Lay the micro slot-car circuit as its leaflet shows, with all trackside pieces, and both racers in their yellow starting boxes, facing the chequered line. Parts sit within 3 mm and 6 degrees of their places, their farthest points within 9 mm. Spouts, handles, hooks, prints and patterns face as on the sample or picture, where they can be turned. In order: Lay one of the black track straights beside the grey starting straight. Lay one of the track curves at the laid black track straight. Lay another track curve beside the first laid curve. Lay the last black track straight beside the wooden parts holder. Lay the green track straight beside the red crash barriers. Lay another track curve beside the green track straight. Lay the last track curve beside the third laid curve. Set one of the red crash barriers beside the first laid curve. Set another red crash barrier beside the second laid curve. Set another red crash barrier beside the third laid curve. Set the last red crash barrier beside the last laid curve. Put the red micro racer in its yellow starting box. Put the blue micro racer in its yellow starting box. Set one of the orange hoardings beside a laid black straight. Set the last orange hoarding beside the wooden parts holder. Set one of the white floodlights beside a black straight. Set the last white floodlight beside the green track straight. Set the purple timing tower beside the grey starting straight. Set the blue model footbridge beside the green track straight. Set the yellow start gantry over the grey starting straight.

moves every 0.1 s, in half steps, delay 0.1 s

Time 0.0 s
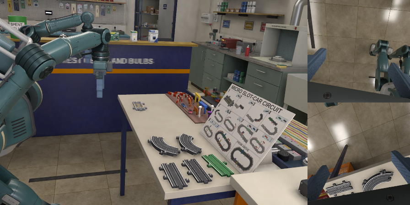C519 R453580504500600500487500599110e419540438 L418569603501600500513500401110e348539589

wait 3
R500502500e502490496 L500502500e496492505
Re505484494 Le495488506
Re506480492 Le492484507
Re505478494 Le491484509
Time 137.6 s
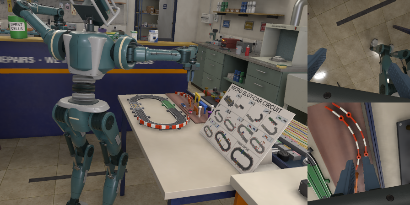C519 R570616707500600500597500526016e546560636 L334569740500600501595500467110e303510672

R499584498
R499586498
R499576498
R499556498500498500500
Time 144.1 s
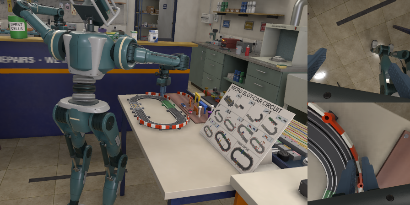C519 R525643707500600500561500579013e545569637 L334569740500600501595500467110e303510672

R502470499500502500500
R521456501500510500500
R551454504500522500500
R579466505500530500503
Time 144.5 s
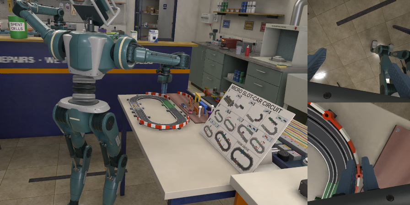C519 R530636707500600500567500574013e546566635 L334569740500600501595500467110e303510672

R594482504500534500500
R598494506500534500500
R598500506500534500500
R599502505499534498500
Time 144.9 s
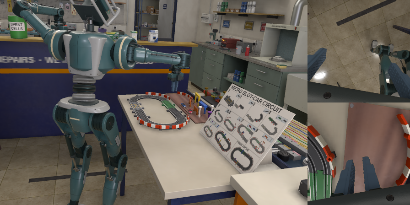C519 R550633708499600500583500555016e546566634 L334569740500600501595500467110e303510672

R598502503499534498500
R592506502502532499500e495500524
R584512504502528499500e493500530
R564516504500522497500
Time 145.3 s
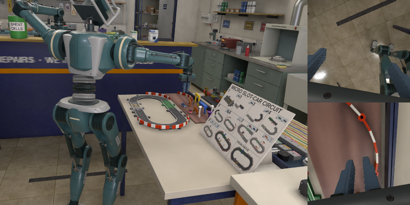C519 R570635708499600500594501534016e545566639 L334569740500600501595500467110e303510672

R538522504499514498500
R517520499
hold
hold
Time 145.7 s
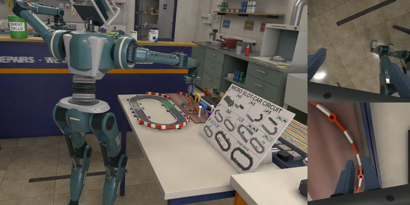C519 R575638709500600500596500528016e544568642 L334569740500600501595500467110e303510672

hold
R501512502
R503526500
R500530500
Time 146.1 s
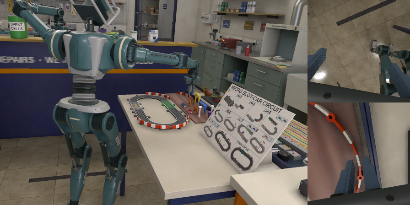C519 R575640709500600500596500528016e543569643 L334569740500600501595500467110e303510672

R500524500
R500512500
hold
hold
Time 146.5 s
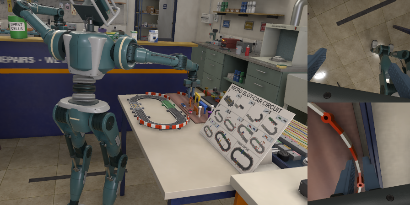C519 R575644709500600500596500528016e543570644 L334569740500600501595500467110e303510672

R500500500500500500484
hold
hold
hold
hold
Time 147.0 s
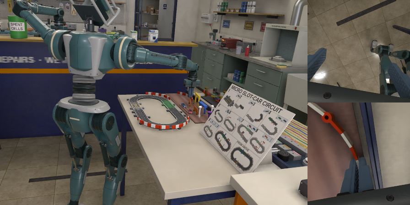C519 R575644709500600500596500528003e543570644 L334569740500600501595500467110e303510672

hold
R499478498500498500500
R493458498500496500500
R475454497500484500500
R454464495500472500500
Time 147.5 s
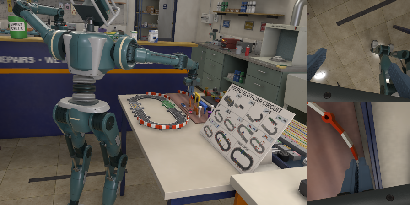C519 R574638708500600500595500531003e544567640 L334569740500600501595500467110e303510672

R445478494500464500500
R443490491500462500500
R441496492500460503500
R441498492500460503500
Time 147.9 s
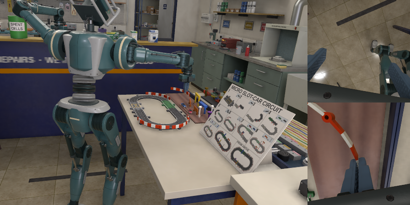C519 R562634707501600500584499554003e546565634 L334569740500600501595500467110e303510672

R441500492500460500500
R441502492500460500500
R443500491500462500500
R443500491498462501500
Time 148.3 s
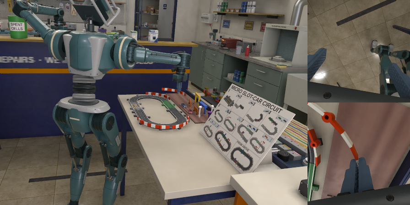C519 R550634705500600500564499577003e547565631 L334569740500600501595500467110e303510672

R441500492498462501500
R441500492501460502500
R442500494501460502500
R444500492500462500500
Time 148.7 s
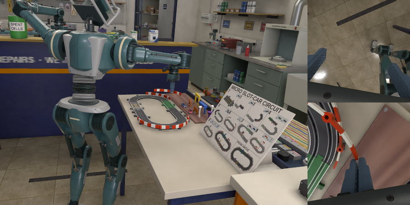C519 R538634704500600501540499592003e547565630 L334569740500600501595500467110e303510672

R441500492500462500500
R441500492498460501500
R441500492498460501500e498496511
R441500492500462500500e498496511
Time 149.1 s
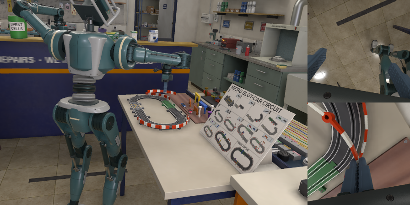C519 R526634702500600500512500599003e546565631 L334569740500600501595500467110e303510672

R442498494501462502500e498498511
R441500492501460502500
R441500492500460500500
R441500492500462500500
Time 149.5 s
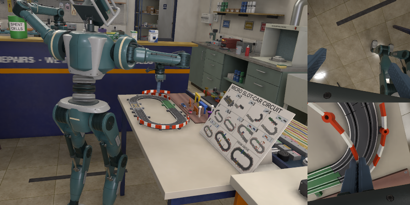C519 R513634700500600501483499599003e546566634 L334569740500600501595500467110e303510672

R441500492498462501500
R443500491498462501500
R443500491500460500500
R443500491500460500500
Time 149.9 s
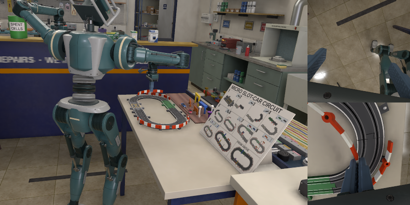C519 R501634699500600500457500590003e545567639 L334569740500600501595500467110e303510672

R441502492500462500500
R441504492500462500500
R442508494500462500500
R444514492501464502500
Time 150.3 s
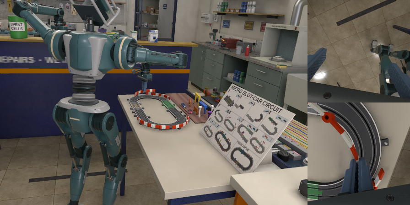C519 R489635697500600500433500574003e542568647 L334569740500600501595500467110e303510672

R458522494501474502500
R475526497500486500500
R489518498
hold
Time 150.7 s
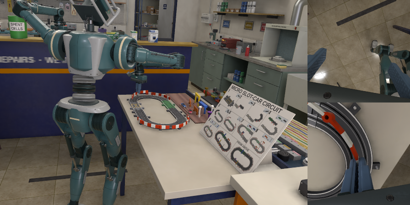C519 R481639696500600500421500562003e540571651 L334569740500600501595500467110e303510672

hold
hold
R489500508e494496515
R478502517e486500528
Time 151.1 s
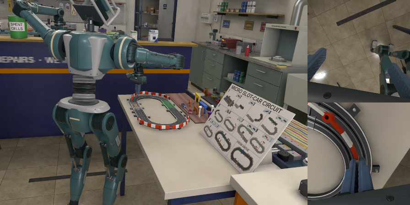C519 R480639696500600500422500562003e539571652 L334569740500600501595500467110e303510672

R472502519500502500500e483500533
R472502519e481504532
R478502514
R484502509
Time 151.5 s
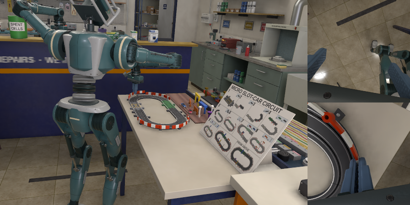C519 R474640700500600500422500563003e536572659 L334569740500600501595500467110e303510672

R494508505
R498514501
R500516500
R500514500
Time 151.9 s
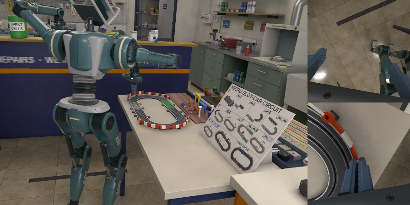C519 R474642701500600500422500563003e535573659 L334569740500600501595500467110e303510672

R500516500
R500518500
R500514500
hold
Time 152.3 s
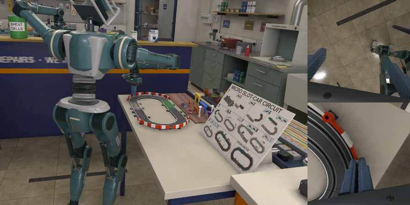C519 R474643701500600501422500563003e534574660 L334569740500600501595500467110e303510672

R500508500
R500504500
R500500500
R500498500
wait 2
R500500500500502500510
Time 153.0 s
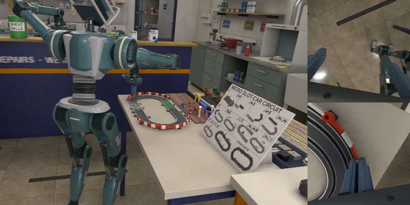C519 R474643701500600500422500563003e535574659 L334569740500600501595500467110e303510672

hold
hold
hold
R500486500
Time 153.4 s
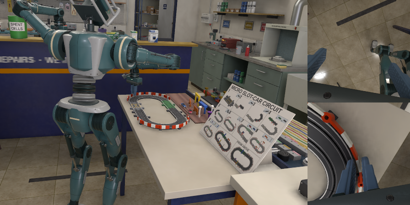C519 R474643701500600500423500563013e535574659 L334569740500600501595500467110e303510672

R500466500
R513442500500510500500
R532424499500524500500
R559426498500534500500
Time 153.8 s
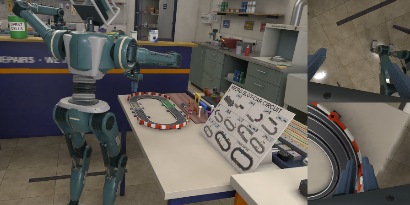C519 R476632701500600501428500569013e537568657 L334569740500600501595500467110e303510672

R582446495498536501500
R599470495498536501500
R606486497499538498500
R608494496499538498500
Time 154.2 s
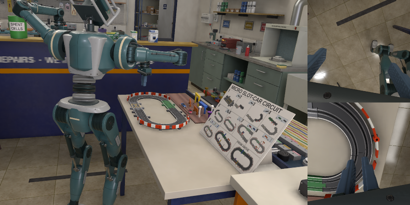C519 R496624700499600500449500586013e544564642 L334569740500600501595500467110e303510672

R608494496500536500500
R608494496500536500500
R608494496499538498500e510488450
R608494496499538498500e507484457
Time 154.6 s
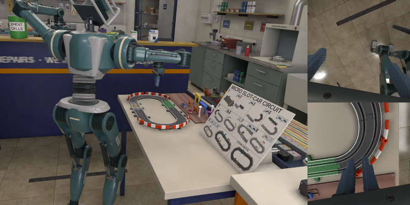C519 R519623699499600500474500597013e547562629 L334569740500600501595500467110e303510672

R608494496502536499500
R602498495502536499500
R595506496499534498500
R573516497499524498500
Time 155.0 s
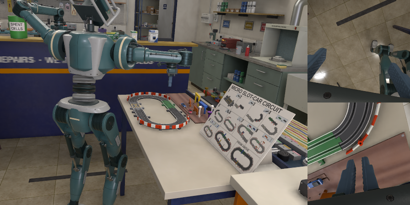C519 R540622698499600500500500600013e548561623 L334569740500600501595500467110e303510672

R544524499500514500500
R522520499
R507510500
hold
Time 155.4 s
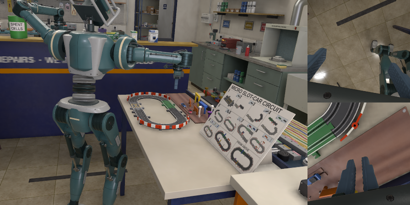C519 R546626698499600500507500600013e548562623 L334569740500600501595500467110e303510672

hold
hold
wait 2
B495497500
B487491500
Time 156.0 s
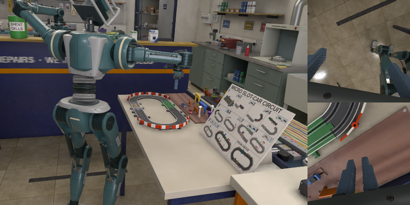C519 R546626697499600500507500600013e548562622 L334569740500600500595500467110e303510671

B477484500
B468478500
B460473501
B455469501
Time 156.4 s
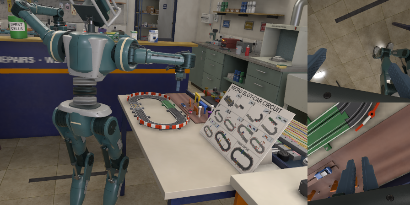C519 R550626683499600500506500600013e552562608 L338569725500600500595500467110e307510656

B451466501
B449464500
B448464500
B450466500
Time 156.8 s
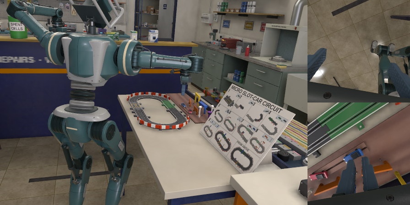C519 R557626658499600500506500600013e559562583 L345569700500600501595500468110e314510631

B454468501
B459472501
B466476501
B474482500
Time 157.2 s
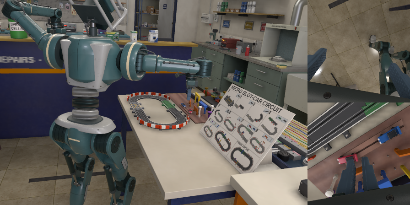C519 R563626637499600500506500600013e564562562 L350569678500600501595500468110e319510610

R500500503499500498500 B483488500
hold
hold
hold
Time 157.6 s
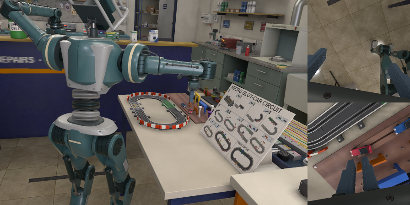C519 R564626632500600500506500600013e566562557 L351569674500600501595500468110e321510605

hold
hold
hold
hold
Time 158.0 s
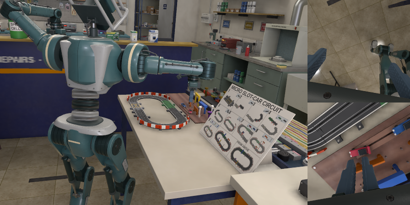C519 R564626632500600500506500600013e566562558 L351569674500600501595500468110e321510605

R500514497500500500540
R501530494500500500540
R500544497500500500540
R500548500500500500538
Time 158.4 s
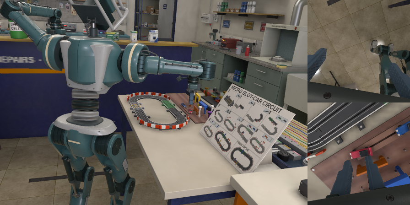C519 R564631632500600500506500600034e566563558 L351569674500600501595500468110e321510605

R500542500
R500528500
R500514500
hold
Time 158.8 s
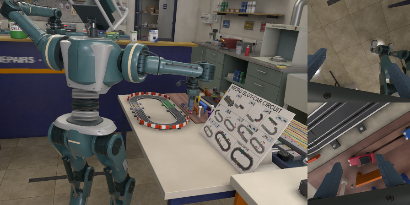C519 R564638632500600500506500600063e565565559 L351569674500600501595500468110e321510605

hold
hold
R504510505500498500500
R508522507500496500500
R506526505500496500500
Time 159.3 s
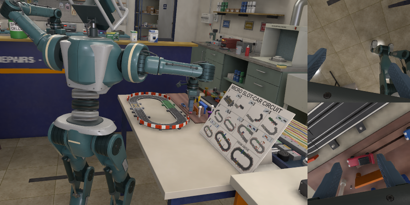C519 R565640632500600500505500600063e565566560 L351569674500600501595500468110e321510605

R503522500
R500512500
hold
hold
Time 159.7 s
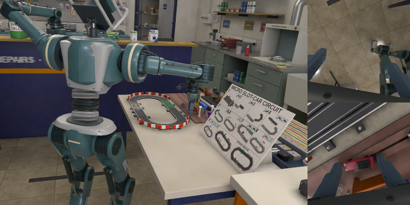C519 R566643632500600500504500600063e565567561 L351569674500600501595500468110e321510605

R500500500500500500476
hold
hold
hold
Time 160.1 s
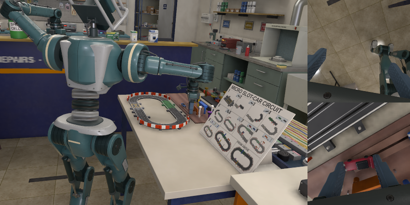C519 R566643632500600500504500600049e565567561 L351569674500600501595500468110e321510605

hold
hold
R498480501
R491460502500498500500
R459452509500496500500
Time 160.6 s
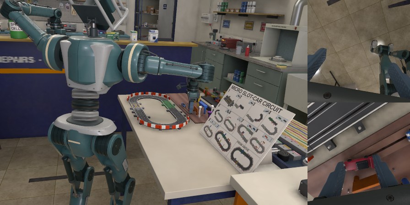C519 R565639633500600500503500600049e565566560 L351569674500600501595500468110e321510605

R424460515500494500500
R400478520500490500500
R394490522500490500500e494500542
R391498522498490501500e491502552
